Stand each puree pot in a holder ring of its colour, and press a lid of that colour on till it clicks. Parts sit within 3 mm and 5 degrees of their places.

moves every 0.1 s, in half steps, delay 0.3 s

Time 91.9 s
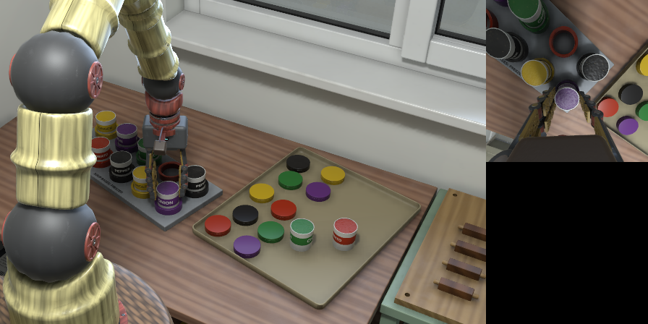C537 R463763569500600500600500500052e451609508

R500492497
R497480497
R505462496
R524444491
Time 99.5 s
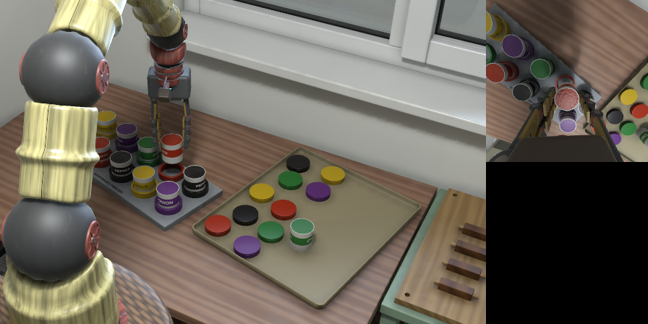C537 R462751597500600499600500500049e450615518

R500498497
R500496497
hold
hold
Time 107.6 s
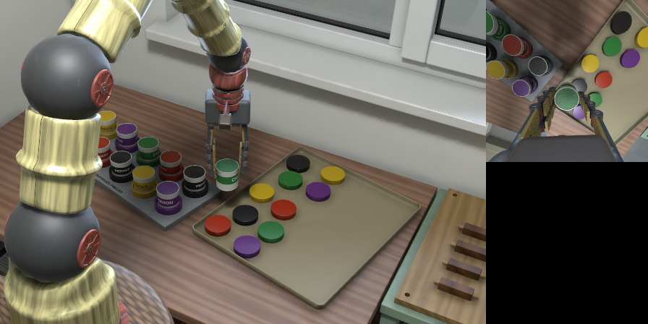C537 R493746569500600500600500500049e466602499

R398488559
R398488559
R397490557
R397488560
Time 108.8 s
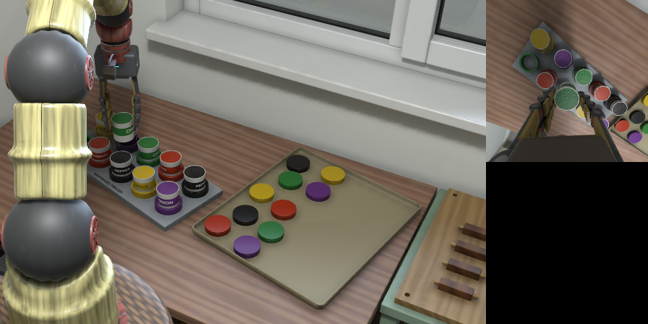C537 R431741607500600500600500500049e435612518

R412532550
R429546539
R455554523
R478548510
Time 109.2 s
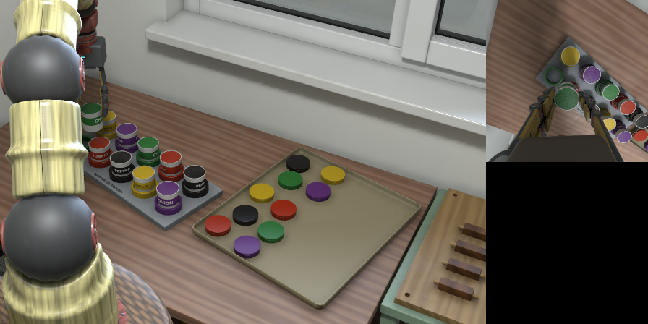C537 R411744619500600499600500500049e425623526

R493536501
R500520497
R499508496503500500500
R500500497
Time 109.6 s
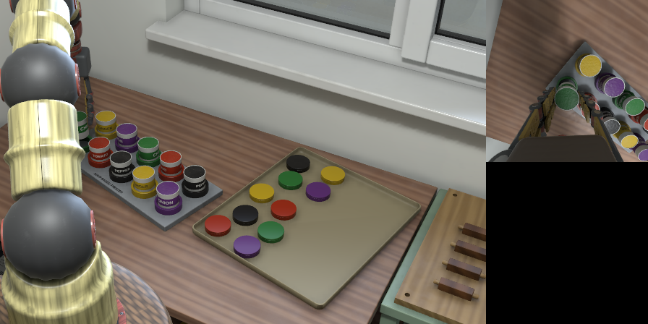C537 R403755624500600499600500500049e419635533

hold
hold
hold
hold
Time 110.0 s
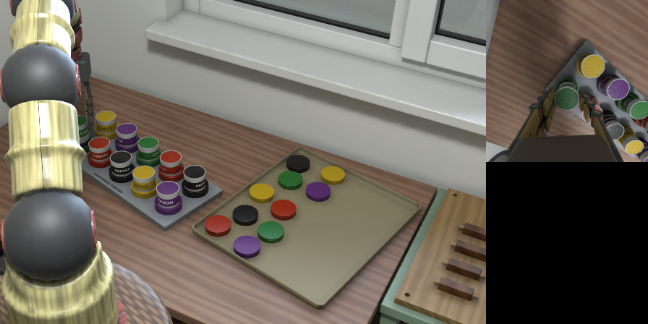C537 R402757624500600500600500500049e419636533

R502494496
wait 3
R500502497
R500512497498500501500
R500522497
R502524499
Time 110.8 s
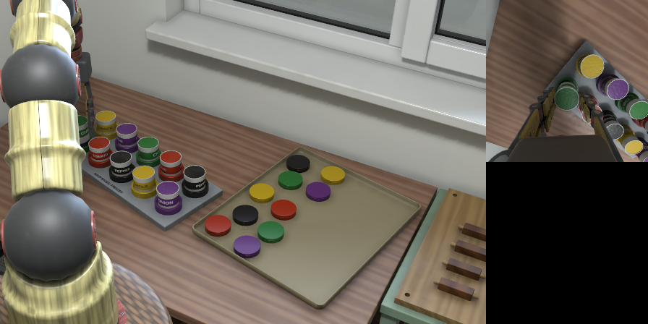C537 R403757624500600500600500500049e419636533

R500520497
R502512496
R500504497
R500500497
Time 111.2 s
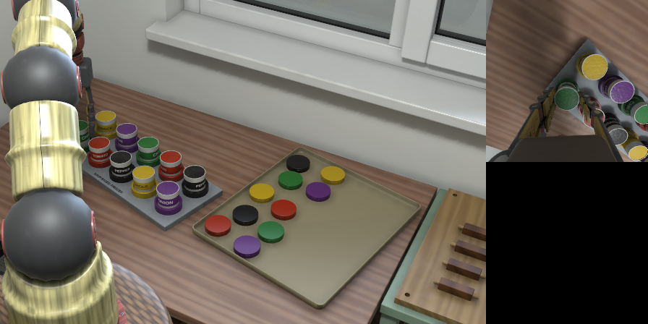C537 R403761625499600499600501500049e419640534

hold
hold
R500496497
hold
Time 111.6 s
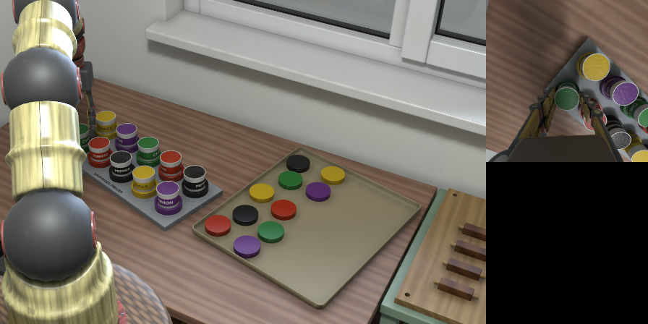C537 R403763624499600499600501500049e419641535

hold
hold
R500494497
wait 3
R499496496500500500519
hold
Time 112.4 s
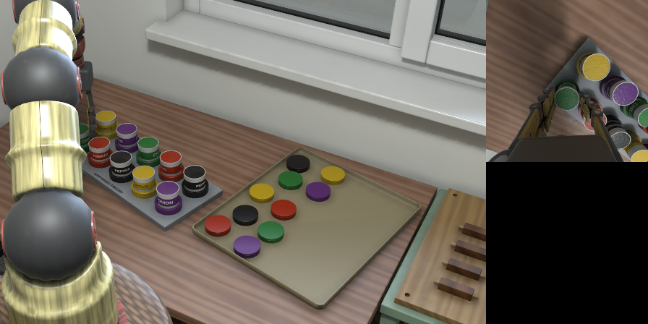C537 R403763624499600499600501500049e419641535

hold
hold
hold
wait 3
R502492496
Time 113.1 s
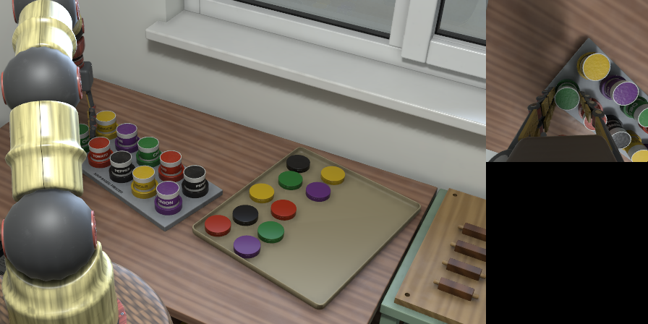C537 R403763624499600499600501500055e419641535

R500478497
R506460495
R522442482503504500500
R546436461500508500500
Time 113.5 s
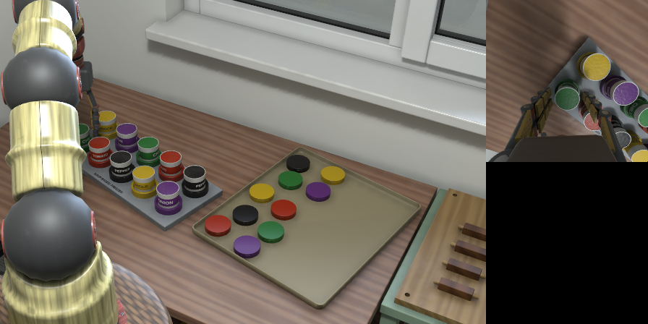C537 R403763624499600499600501500068e419641535

R569448442500514500500
R585468427500518500500
R593488421500520500500
R594494422499520498500
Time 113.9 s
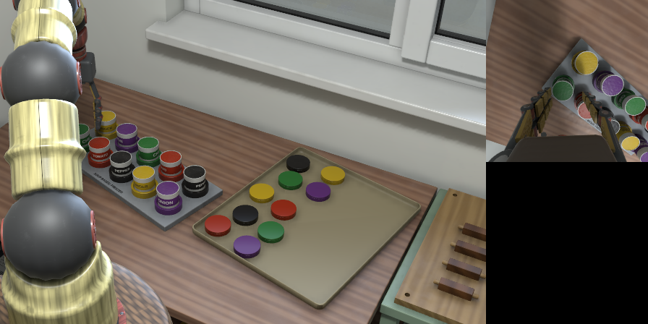C537 R405756622499600500600501498068e422631531

R594500422499520498500
R594502422499520498500
R593502421499520498500
R594504422499522498500
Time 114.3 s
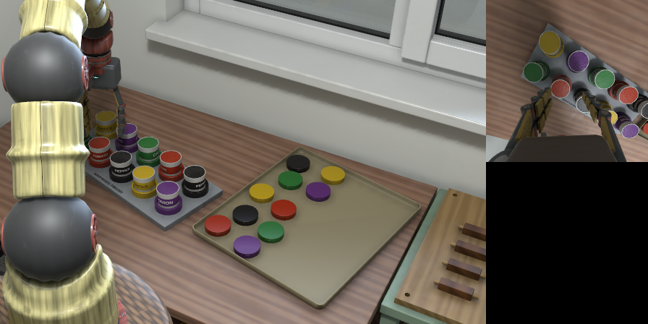C537 R424750607499600501599501485068e431618522

R593506421499522498500
R592504423499520498500
R592504423499520498500
R592504423499520498500
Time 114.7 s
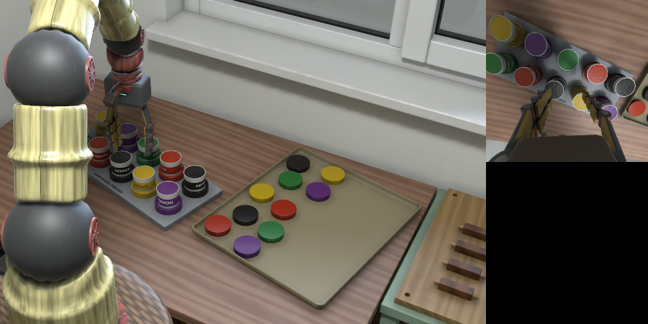C537 R443752591499600500596501471068e440611514

R593504421499520498500
R593504421499520498500
R594506422499520498500
R594506425499520498500
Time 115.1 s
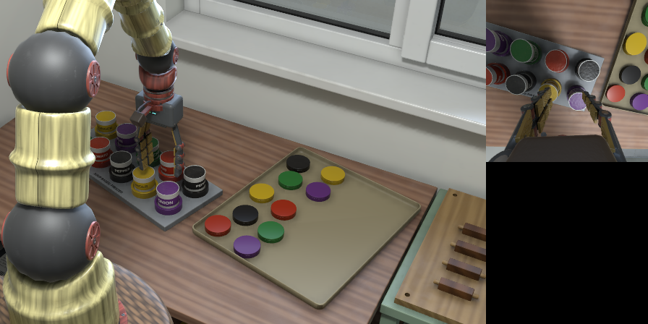C537 R461754576499600500590501457068e450606507

R592508423499520498500
R592510423499520498500
R592516423499520498500
R588524427499520498500
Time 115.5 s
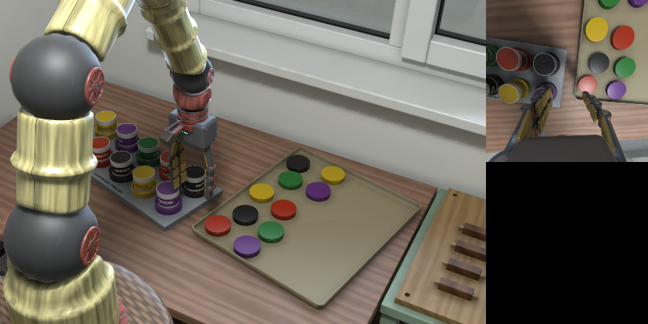C537 R480755560499600500584501445068e460603500

R577532436499518498500
R561538448499514498500
R539542466
R522538480
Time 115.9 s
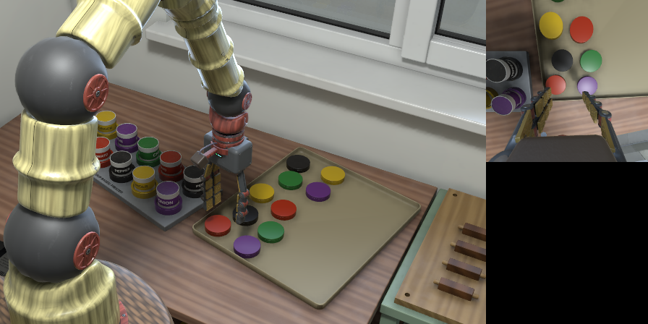C537 R498759545499600500575501434068e470603494

R509526492
R503514497
R499504498502500499500
hold
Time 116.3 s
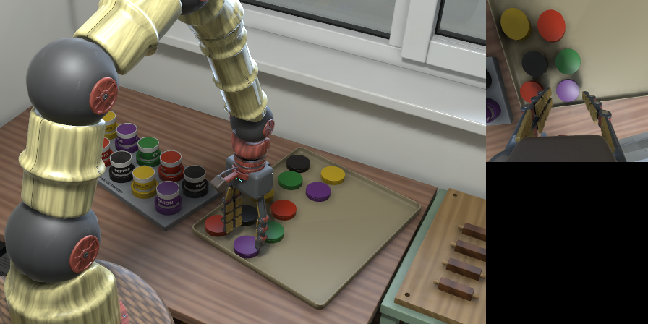C537 R507768538499600500571500429068e478608494

hold
hold
hold
hold
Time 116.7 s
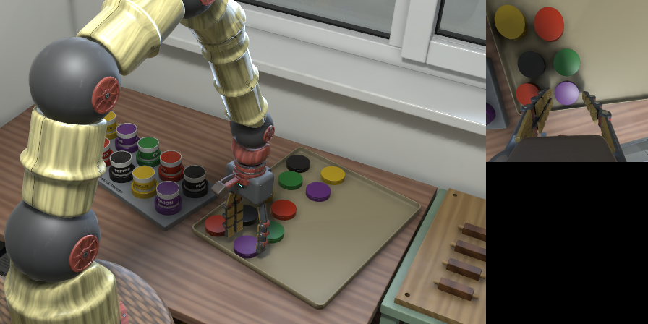C537 R508770538500600500571500429068e478610495

hold
R499498498
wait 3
R500502497
R500510497
R500516497
R500516497
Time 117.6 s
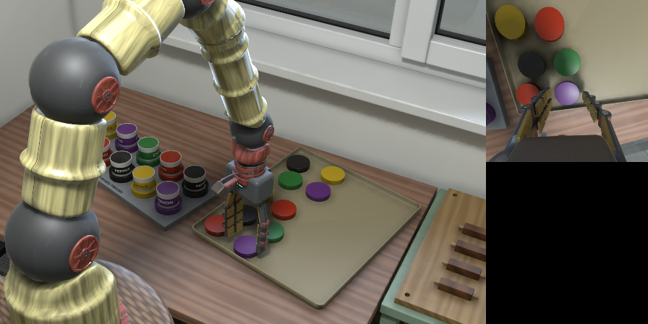C537 R507770538500600500571500429068e478610495

R500512497
R500508497
hold
hold
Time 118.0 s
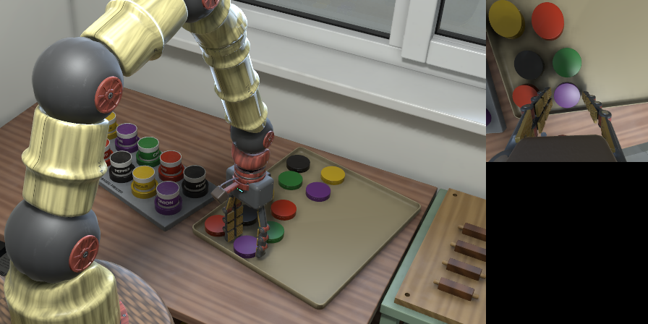C537 R508773538500600500571500429068e479612496

R499496498
hold
hold
R500498497500500500483
hold
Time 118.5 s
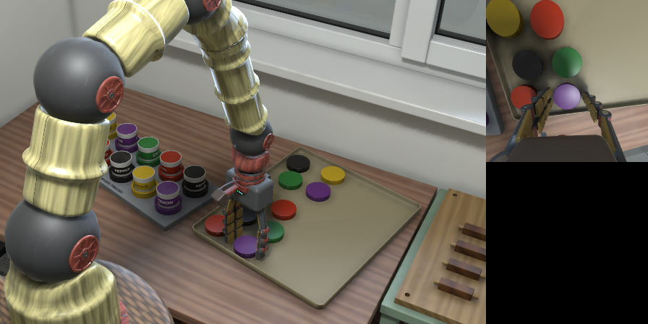C537 R507774538500600500571500429068e480613497

hold
hold
hold
hold
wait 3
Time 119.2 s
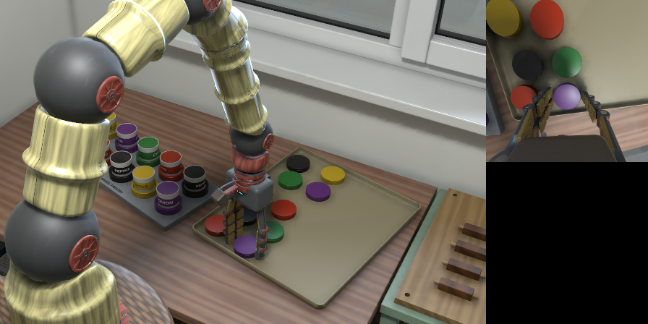C537 R508775538500600500571500429064e480613497

R500496497500500500493
R499486498
R496470501
R483450508
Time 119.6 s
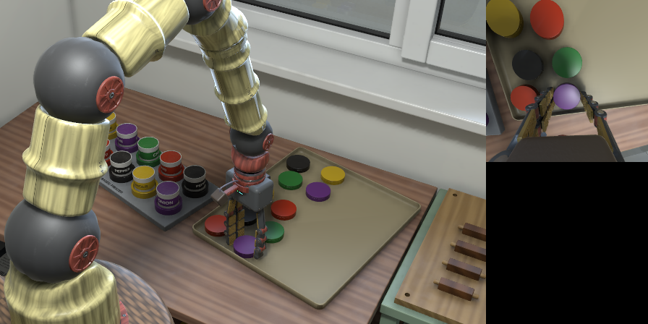C537 R507775538500600500571500429057e480613497

R467434519
R445430534
R428436548
R416448555
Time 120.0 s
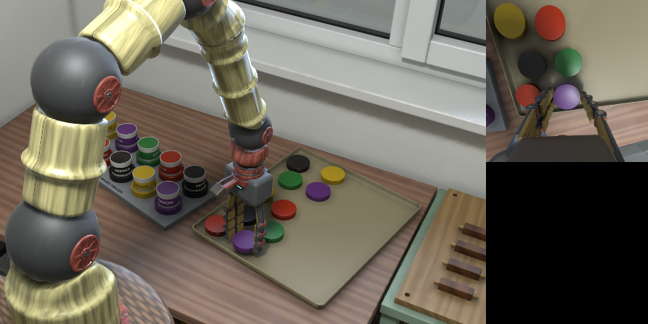C537 R506770539500600500571500429057e478610495

R410458557
R407466559
R405474561
R408480558
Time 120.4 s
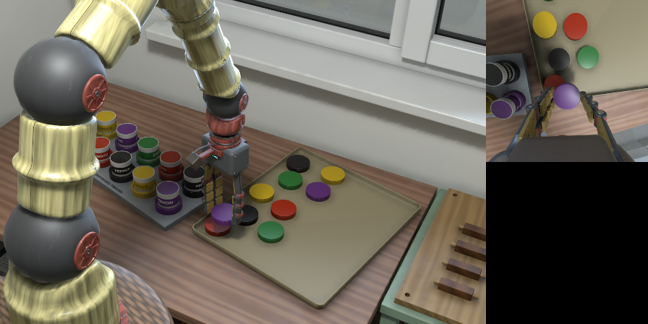C537 R493758548501600500571499429057e467602495

R417486554
R431496542
R447506533
R465516520
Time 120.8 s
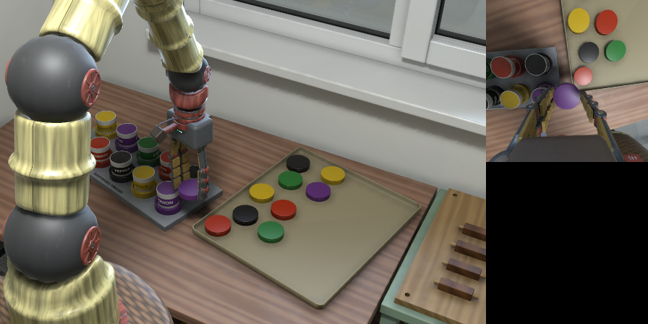C537 R475752560500600500571499429057e456601498

R482518509
R494514502
R499508496
R500502497
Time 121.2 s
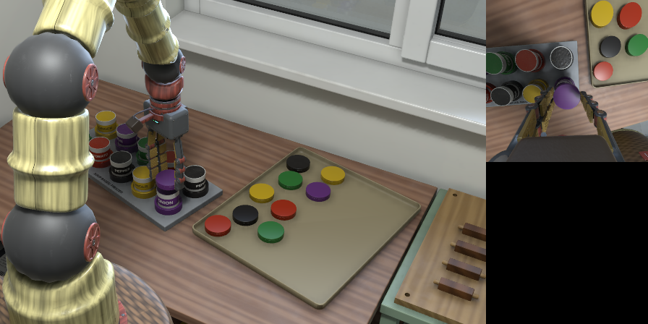C537 R464753567500600499571500429057e450603503

hold
R500498497
hold
hold
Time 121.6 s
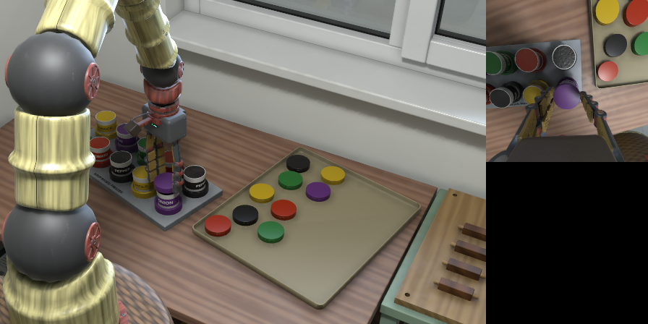C537 R462756569499600500571500429057e450605504

hold
R500500497
R500506497
R500508497
R500508497
R500504497
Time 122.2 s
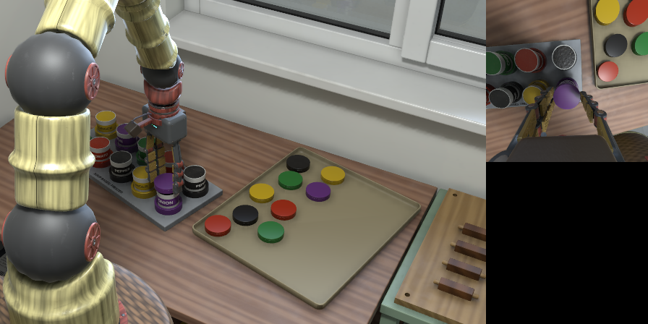C537 R462757569499600500571500429057e451605505

R499504496
hold
hold
hold
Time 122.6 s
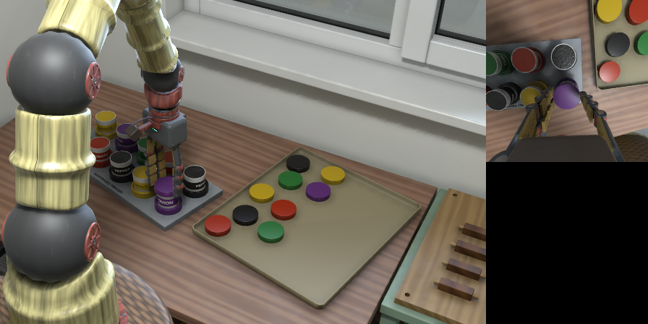C537 R463759569499600500571500429057e451606506

R500502497
R500510497
R499518496
R498524491
R498532491
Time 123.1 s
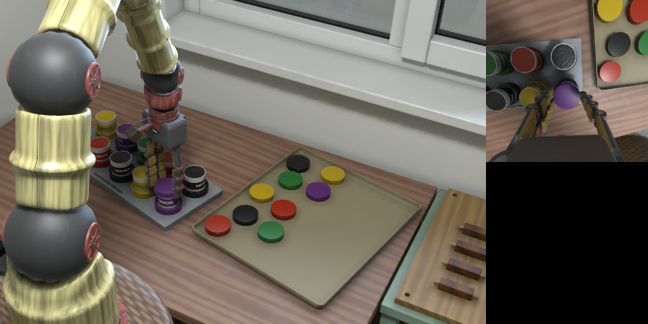C537 R462760568500600500571500429057e451607506

R498538488
hold
R497536490498500501500
hold
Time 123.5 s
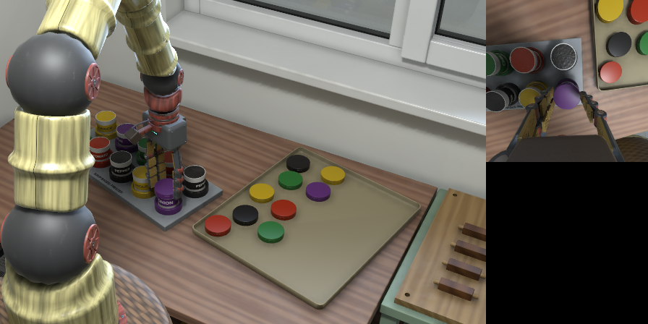C537 R463760568500600501571501429057e451608507

hold
R498518491
R499502496
R499500496
hold
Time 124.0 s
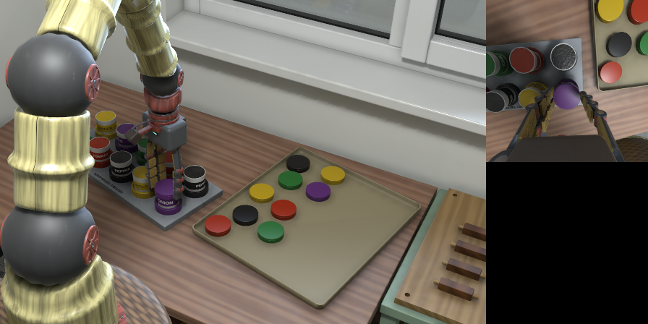C537 R463761569500600501571501429057e451608508

R499500496
hold
hold
R500496497500500500500
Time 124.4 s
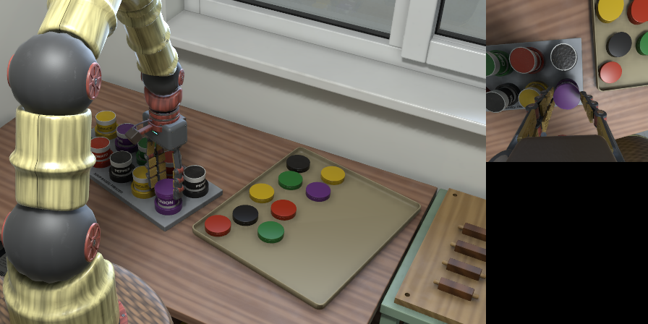C537 R463760569500600500571500429057e451608507

hold
hold
hold
R499496496500500500510
hold
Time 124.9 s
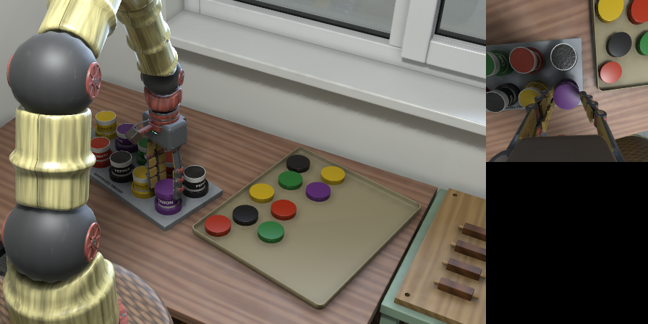C537 R463760569500600500571500429057e451607507

hold
R500496497
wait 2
R500492497
R500476497
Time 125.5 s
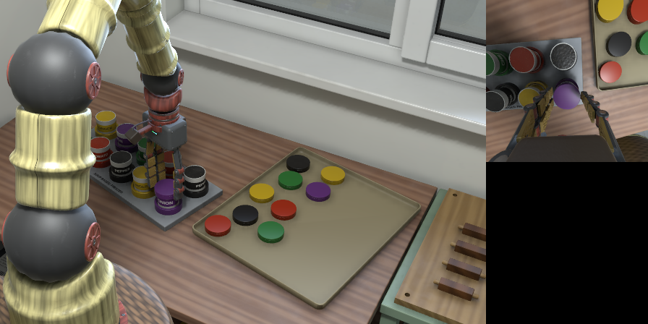C537 R463760568500600500571500429065e451607506

R510462497501504502500
R535454495501510502500
R564462490500520500500
R587480487499528498500
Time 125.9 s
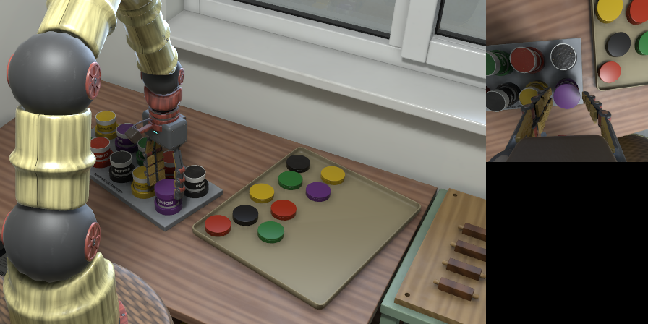C537 R463759568500600500571500429067e451606506

R598498488499534498500
R601510488500536500500
R601518488500538500500
R600528487499538498500
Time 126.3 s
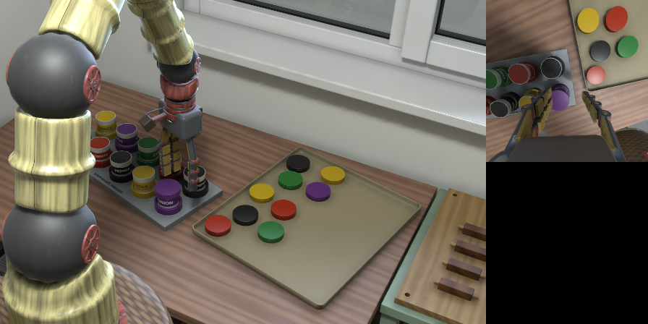C537 R471752567499600501564501423067e456603502

R592538487499534498500
R577546490500528497500
R555550492500518497500
R531546493500510497500
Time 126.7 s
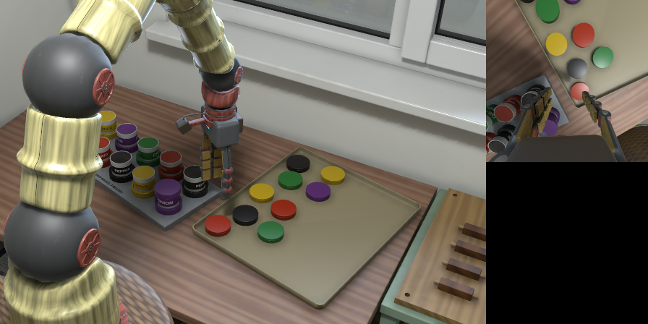C537 R494756565499600500539500408067e467607503

R515536496
R503522497
R500510497
R499502498
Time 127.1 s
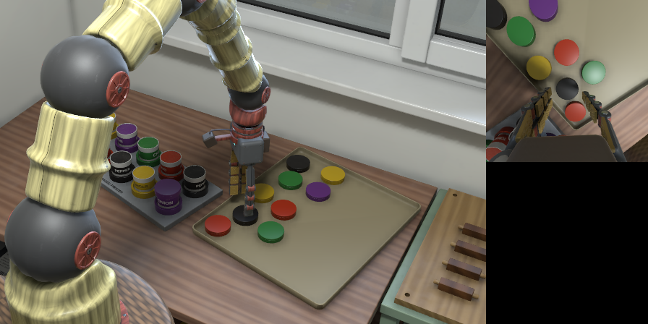C537 R506766563499600499526500403067e475615506

hold
hold
hold
R500502497
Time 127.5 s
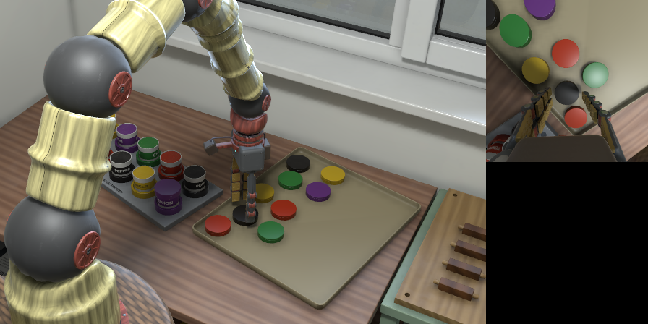C537 R506770563500600500525500403067e476617507

R500510497
R500516497
R500516497
R500512497
R500506497
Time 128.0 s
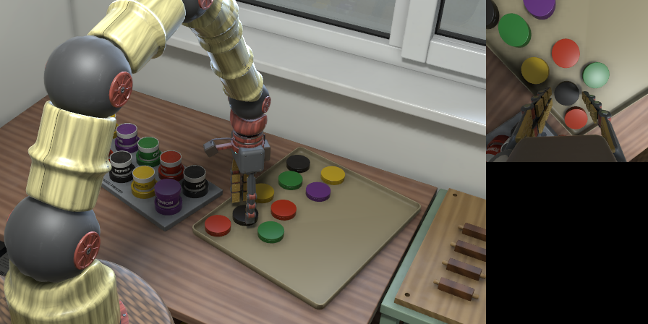C537 R506771563500600500526500403067e477618508

R500502497
hold
hold
hold
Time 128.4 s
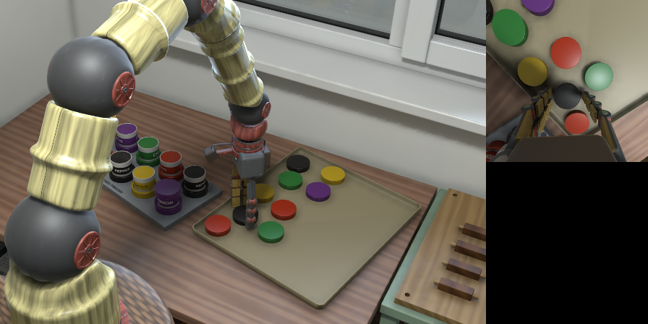C537 R507774564500600500526500403067e477620509

R499496496500500500483
hold
hold
R499496498
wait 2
